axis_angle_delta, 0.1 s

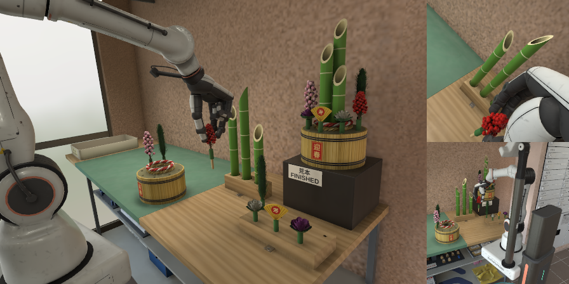R 543 -71 294, 0 -1 -100, 100 3 0, 36, tips 22 38 177, 34 96 178, 9 94 177, -14 60 82, -31 59 74. Base. Camera -79 -586 461, 76 61 -23, 61 -79 -7

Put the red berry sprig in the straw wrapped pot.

position: 0.4 5.5 -0.4; rotation: 0.12 -0.08 0.99 7.5; gripper: 2.1; thumb: 0.1 0.5 -0.1; index: -0.1 -0.4 -0.1; middle: 0.0 -0.1 0.0; ring: 0.0 0.0 0.0; little: 0.1 0.0 0.0
base: 0.0 0.0 0.0
